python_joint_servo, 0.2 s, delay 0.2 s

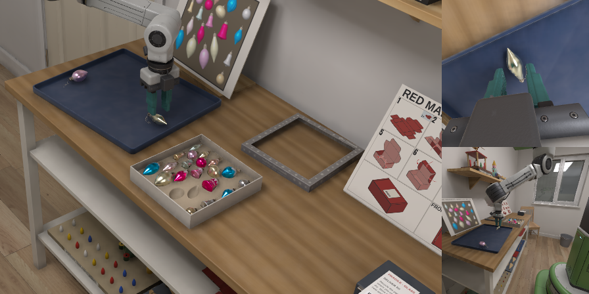R joints -54 60 110 100 -56 -78 41, 699 -46 59, 0 -1 -100, -100 9 0, 34. Torso joints 549. Base. Camera -292 -1285 1087, 57 57 -59, 75 -66 9
arm.servo_j([-0.944, 1.044, 1.922, 1.737, -0.983, -1.355, 0.707])
arm.gripper.move(0.034)
torso.move(0.549)
base.move(0.000, 0.000, 0.000)

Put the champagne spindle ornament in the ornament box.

arm.servo_j([-0.949, 1.032, 1.912, 1.735, -0.974, -1.366, 0.656])
